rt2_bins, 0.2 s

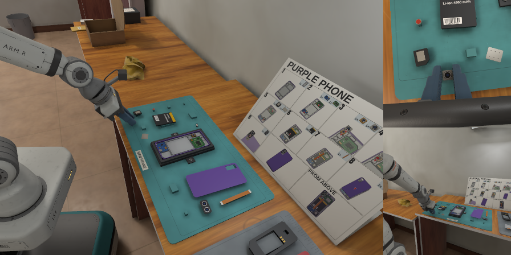R 404 164 17, 51 17 -84, 32 -95 0, 16. Base. Camera 529 -441 513, 9 75 -66, 100 -7 6

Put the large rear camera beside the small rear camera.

0 128 128 128 128 128 128 225 128 128 128
